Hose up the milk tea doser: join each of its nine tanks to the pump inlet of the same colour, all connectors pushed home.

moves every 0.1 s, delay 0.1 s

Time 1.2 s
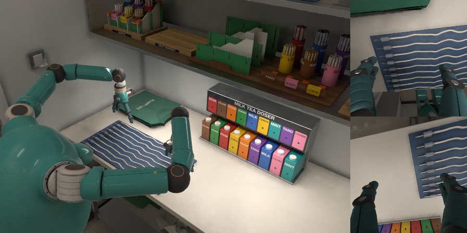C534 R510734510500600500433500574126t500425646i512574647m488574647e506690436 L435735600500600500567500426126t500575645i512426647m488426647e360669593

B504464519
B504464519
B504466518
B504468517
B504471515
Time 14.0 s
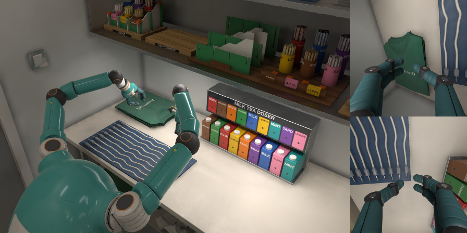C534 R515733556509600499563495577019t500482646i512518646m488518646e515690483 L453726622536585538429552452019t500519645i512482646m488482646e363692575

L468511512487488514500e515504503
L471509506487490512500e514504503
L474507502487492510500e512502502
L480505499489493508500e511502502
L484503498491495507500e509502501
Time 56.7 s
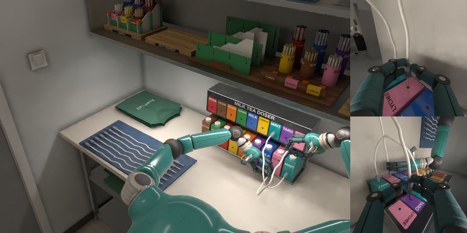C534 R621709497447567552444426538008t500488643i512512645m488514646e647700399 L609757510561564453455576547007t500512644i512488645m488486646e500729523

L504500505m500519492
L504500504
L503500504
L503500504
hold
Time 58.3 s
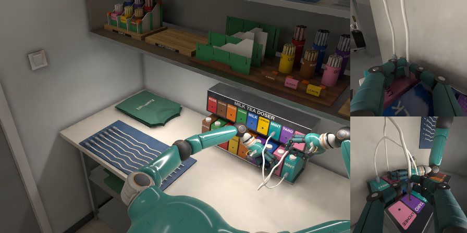C534 R621708496446566551444426537008t500488643i512512645m488514646e647700399 L615757517561564453455576546006t500510643i512489645m488486646e510727518

L502500505501499499500
L500500501500500500500
L500500500
L500500500
hold
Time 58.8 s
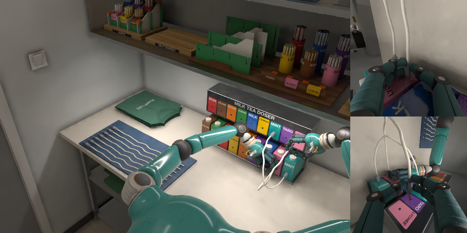C534 R622709497446567551444426537008t500488643i512512645m488514646e647700399 L615757517560564453455576547006t500510643i512489645m488486646e510727519

hold
R500501501 L500500500t500465473
R501503502 L500500499t500473483i500523488m500526487
R502505503 Lt500492496i500507497m500510496
R503505503 Lt500507502i500495501m500498500
R504506503 Lt500509502i500493501m500496500
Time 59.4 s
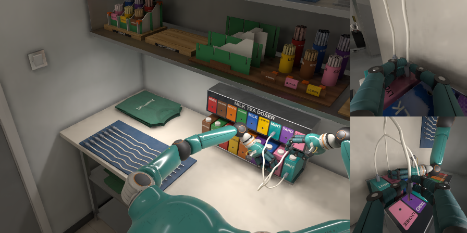C534 R622710497446567551444426537008t500488643i512512645m488514646e647701399 L615757517561564453455576546007t500511643i512488645m488485646e510727519

R504507504 L498500499t500509502i500493501
R504507504 L491496498i500496501
R503506504 L481492497t500501501i500499501
R502506504 L469491499e466498517
R503506505e500500503 L459491500500500501500i500501500
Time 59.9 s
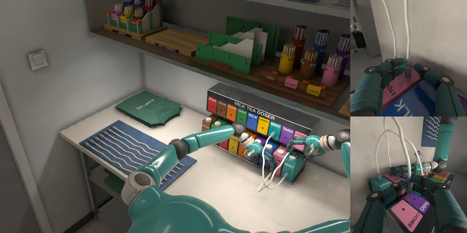C534 R624713499446567551444426537008t500488643i512512645m488514646e647703401 L611755516561564454455576547022t500520645i512481647m488482646e504728521

R504506505 L454489500499496503500m500501500
R504505504 L456487498499492505500
R504507504 L465487494499488508500
R505505505 L475485490499486509500
R505505506 L482484489499485510500
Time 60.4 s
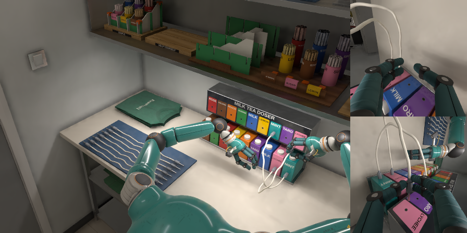C534 R626717502446567552444426537008t500488643i512512645m488514646e647704402 L589749515561569461444573540020t500519646i512482647m488482646e480723529

R505504506 L486485489498485510500
R506502506 L487485489498485510500
R505501506 L488485490499485510500
R504501505 L490488492499487508500
R504501504 L493491493499490506500
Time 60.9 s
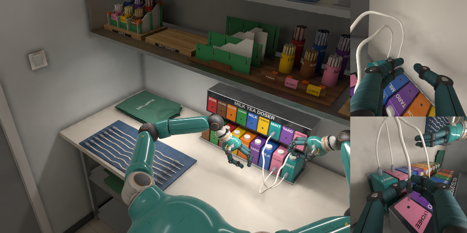C534 R629718505446567551444426537008t500488643i512512645m488514646e646705406 L581741510557578475425562521020t500519646i512482647m488482646e474711530

R502500503 L495494495499494504500
R501500502 L496496497500496503500
R501500501 L498498498
L499499499500499501500
hold
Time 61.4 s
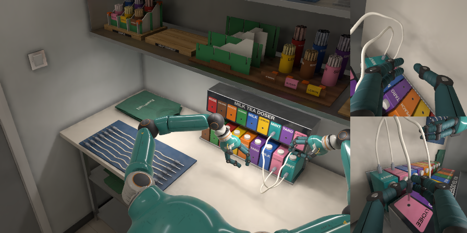C534 R630719507446567551444426537008t500488643i512512645m488514646e646705408 L577737507553583483417555509020t500519646i512482647m488482646e474706529

hold
R502500502t500517492i500487495m500484494
R504499504500501500500t500527484i500479490m500476488
R505499504t500529482i500477489m500474487
R505500504500501500500
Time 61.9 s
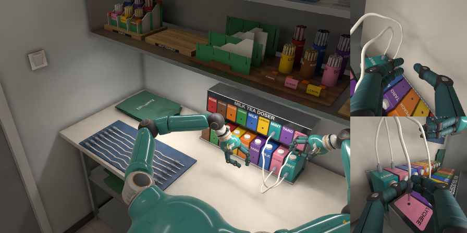C534 R631718508446567552444426538008t500489643i512512645m488514646e645705409 L577737507553583483417555509020t500519646i512482647m488482646e474706529

R504500505i500476489m500473487
R503500505i500476488
R503500504
R503500503
hold
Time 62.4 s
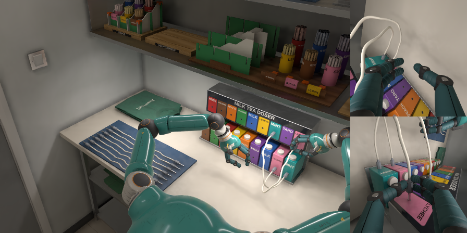C534 R633718510447567552445426538007t500489643i512512645m488514646e644705412 L577737507553583483417555509020t500519646i512482647m488482646e474706529

R501499500
hold
hold
R505500505
R509500510t500535475i500471483m500467481
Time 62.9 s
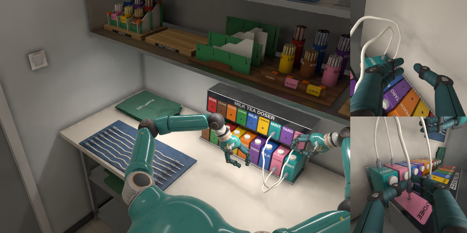C534 R633718510447567552445426538007t500489643i512512645m488514646e644704412 L577737507553583483417555509020t500519646i512482647m488482646e474706529

R511501510500501500500t500536473i500469482m500466480
R513502510501503500500
R514502511m500465480 L501500501
R515502512
R515502512
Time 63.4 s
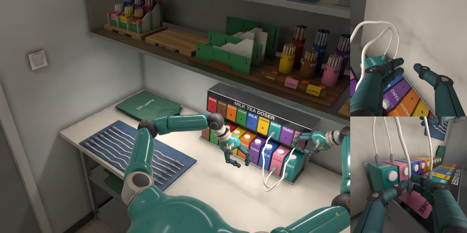C534 R636719514446566552445426538006t500490642i512512645m488514647e641704419 L577737507553583483417555509020t500519646i512482647m488482646e474706529

R507505508t500529478m500468481
R501503503500501499500t500526482i500474485m500471484
R497502500500500499500t500523485i500476487m500473486
R496502499t500521488i500479489m500476488
R496502500499499500500t500518490i500482491m500479490
